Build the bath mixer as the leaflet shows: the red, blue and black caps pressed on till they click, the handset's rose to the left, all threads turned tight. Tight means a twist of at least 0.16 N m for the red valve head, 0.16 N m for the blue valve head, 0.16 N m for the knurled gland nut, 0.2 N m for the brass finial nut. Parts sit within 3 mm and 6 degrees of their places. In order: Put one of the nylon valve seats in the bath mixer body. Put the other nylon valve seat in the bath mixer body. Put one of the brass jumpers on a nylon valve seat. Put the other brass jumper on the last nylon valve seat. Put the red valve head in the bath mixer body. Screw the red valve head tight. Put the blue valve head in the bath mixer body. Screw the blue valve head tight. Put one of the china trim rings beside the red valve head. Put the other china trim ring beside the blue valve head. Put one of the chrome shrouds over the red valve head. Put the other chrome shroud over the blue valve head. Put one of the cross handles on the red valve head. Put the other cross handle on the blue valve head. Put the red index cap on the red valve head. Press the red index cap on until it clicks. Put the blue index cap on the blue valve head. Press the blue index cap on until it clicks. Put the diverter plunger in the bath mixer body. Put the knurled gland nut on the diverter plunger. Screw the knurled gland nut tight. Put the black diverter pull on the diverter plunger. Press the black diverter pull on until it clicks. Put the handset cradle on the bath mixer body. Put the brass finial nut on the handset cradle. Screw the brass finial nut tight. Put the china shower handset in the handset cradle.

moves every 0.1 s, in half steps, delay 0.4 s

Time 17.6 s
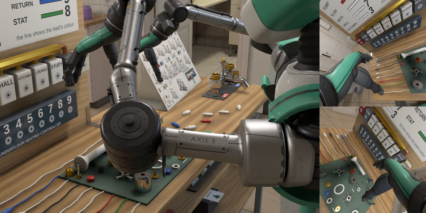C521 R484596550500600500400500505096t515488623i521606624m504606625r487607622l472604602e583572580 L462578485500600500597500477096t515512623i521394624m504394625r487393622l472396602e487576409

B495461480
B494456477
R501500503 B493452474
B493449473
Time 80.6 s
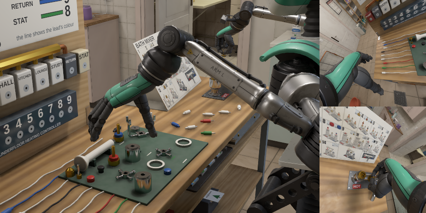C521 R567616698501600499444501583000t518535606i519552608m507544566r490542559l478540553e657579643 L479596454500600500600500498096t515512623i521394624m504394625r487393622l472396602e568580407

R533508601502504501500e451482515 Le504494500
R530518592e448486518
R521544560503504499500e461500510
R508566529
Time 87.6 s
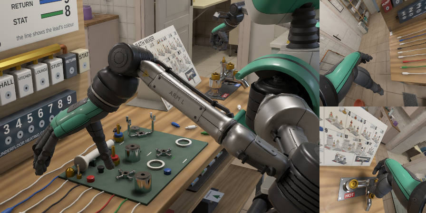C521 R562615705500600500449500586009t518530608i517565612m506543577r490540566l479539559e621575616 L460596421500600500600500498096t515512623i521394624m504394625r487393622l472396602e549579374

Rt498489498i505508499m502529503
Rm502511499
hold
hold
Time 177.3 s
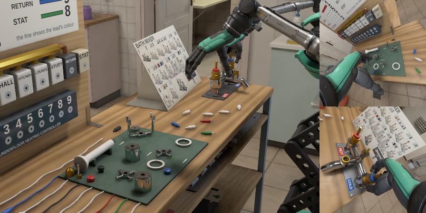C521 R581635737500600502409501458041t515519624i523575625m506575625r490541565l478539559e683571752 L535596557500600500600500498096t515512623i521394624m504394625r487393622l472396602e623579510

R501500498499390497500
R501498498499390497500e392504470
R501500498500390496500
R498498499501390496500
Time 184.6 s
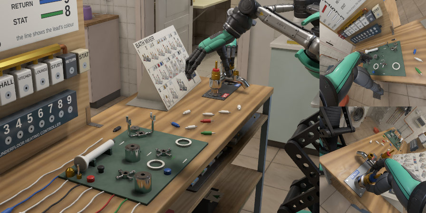C521 R581635737500600500496500400042t515518625i524576626m507575625r490540566l478539560e655576748 L534596558500600500600500498096t515512623i521394624m504394625r487393622l472396602e623579510

hold
R501500503503498499500
hold
hold
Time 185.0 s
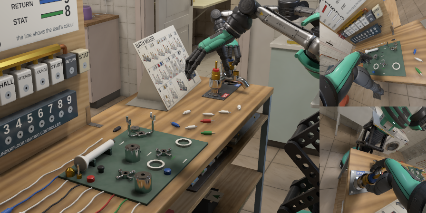C521 R581635736499600499564500423042t515518625i524576626m507575625r490540566l478539560e641576740 L534596557500600500600500498096t515512623i521394624m504394625r487393622l472396602e623579510

Rt500505500i500496500m500497500
Rt500511500i500490500m500491500
R500500500500502500500t500504499i500498500m500499500
Rt500512497i499496499m500496499r500500499l501500498
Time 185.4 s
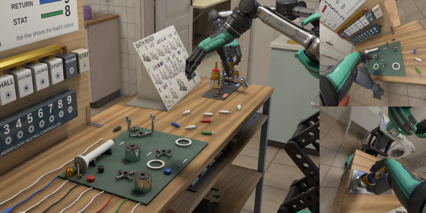C521 R581635737500600500566500425042t515518625i524576626m507575625r490540566l478539560e641576740 L535596558500600500600500498096t515512623i521394624m504394625r487393622l472396602e623579510

R501500498500504500500t502521494i498492498m499493497r500500497
R501498498500514500500t502528491i498488497m499489496l501501497e505492504
R501498496500550500500r500500497
R503498497502588501500t503528490i499487496m500488496r500500497l501500497
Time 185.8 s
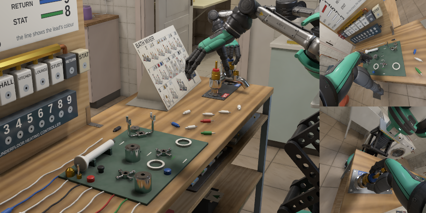C521 R581635737500600500565500424031t515524624i524570625m507570625r490540565l479539559e641576740 L534596558500600500600500498096t515512623i521394624m504394625r487393622l472396602e623579510

R505498498502606501500m500490497l500500498e590498545
R503500497499610502500t506528490r500500497l500500498
R503500497499612502500i498489497l500500498e609492535
R503500497501612503500r499501497l500501498
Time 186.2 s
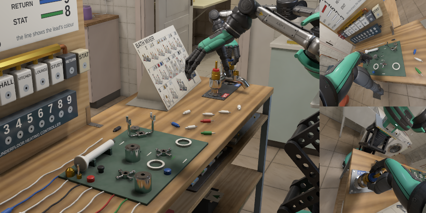C521 R580635737500600501544500410026t513526624i523568625m506567624r490540562l479540556e648576744 L534596558500600500600500498096t515512623i521394624m504394625r487393622l472396602e623579510

R503500499501612503500
R503500499499610502500e591486508
R503500497499598502500t508528491i498488497m500491498r500501499l500501499
R503500497501586503500
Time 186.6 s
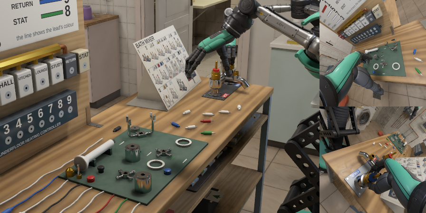C521 R580635737501600501465501406026t512526624i524567625m506567623r491540559l479540553e669575751 L535596558500600500600500498096t515512623i521394624m504394625r487393622l472396602e623579510

R501500496502582501500
R501500496500580500500t508527490i498487496r500501499l500501499
R501500496500580500500e506502500 Le500498500
R501500496500582500500
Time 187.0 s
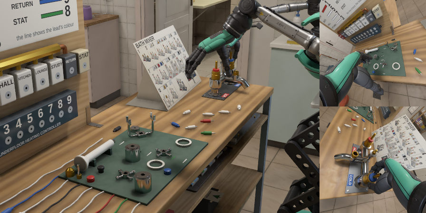C521 R581635737501600501410501456026t512527624i524568625m506567624r490542557l478541552e684572752 L535596557500600500600500498096t515512623i521394624m504394625r487393622l472396602e623579510

R500498496501590503500
R500498496502596501500
R497498497502604501500e424480496
R497498497502610501500
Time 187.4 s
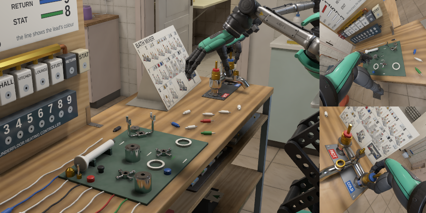C521 R581635737501600500401501513026t514527624i523568625m506568624r490542556l478542551e685571752 L534596558500600500600500498096t515512623i521394624m504394625r487393622l472396602e623579510

R497498497502612501500e394480479
R496496499500612500500
R496496499500612500500
R498496499502612501500e407506463
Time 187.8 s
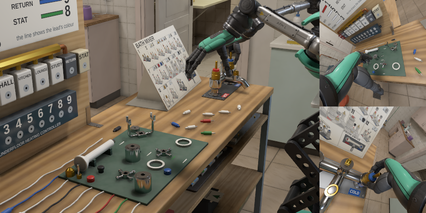C521 R581636737500600500443500582026t515527624i523569625m506567624r490543556l478542551e671569751 L535596558500600500600500498096t515512623i521394624m504394625r487393622l472396602e623579510

R498498499502610501500e418488458
R500496500500600500500e428468454
R500496500500562500500
R499496502500524500500t512526491i498486496m499490497
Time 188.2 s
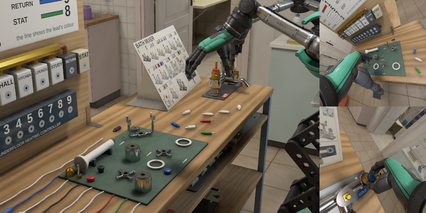C521 R581636737500600500522500598026t514527624i523569625m506568624r490543556l478542551e651569745 L535596557500600500600500498096t515512623i521394624m504394625r487393622l472396602e623578510

hold
Rt514526491
Rt511519495i498490498m500493498
Rt503506499i499497499m500498499
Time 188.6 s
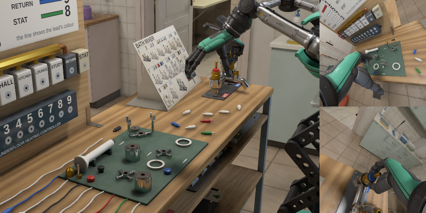C521 R581636736500600501563499577025t509528623i524568625m506568624r490543556l478542551e642565739 L534596557500600500600500498096t515512623i521394624m504394625r487393622l472396602e623578510

R499498502500500500500t500499500i500501500m500501500
R500498500500496500500t500499500i500502500m500502500
R500498500500484500500t501499500i500502500m500502500
R500500500500448500500t501498500i500502500m500502500e526482515
R500500500498412499500t502492500i500506500m500506500r500499502l500499501
R502500501498396499500t503492500m500507500r500499504l500499502
